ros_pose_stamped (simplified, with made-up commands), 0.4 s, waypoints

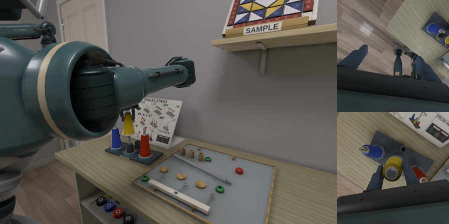R 527 -66 1005, 35 13 -93, 36 -93 0, 41. L 494 308 1231, 0 0 -100, 0 -100 0, 110. Base. Camera -224 -430 1217, 96 20 -22, 20 -98 -1
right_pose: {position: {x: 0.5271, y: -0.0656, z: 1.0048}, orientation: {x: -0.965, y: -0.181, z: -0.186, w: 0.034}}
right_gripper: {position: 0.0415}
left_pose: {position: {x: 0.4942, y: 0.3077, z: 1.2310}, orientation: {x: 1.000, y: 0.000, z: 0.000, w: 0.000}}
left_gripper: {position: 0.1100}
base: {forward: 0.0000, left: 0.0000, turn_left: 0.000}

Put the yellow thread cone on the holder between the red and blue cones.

right_pose: {position: {x: 0.5284, y: -0.0659, z: 0.9286}, orientation: {x: -0.965, y: -0.182, z: -0.186, w: 0.034}}
right_gripper: {position: 0.0356}
left_pose: {position: {x: 0.4941, y: 0.3078, z: 1.2309}, orientation: {x: 1.000, y: 0.000, z: 0.000, w: 0.000}}
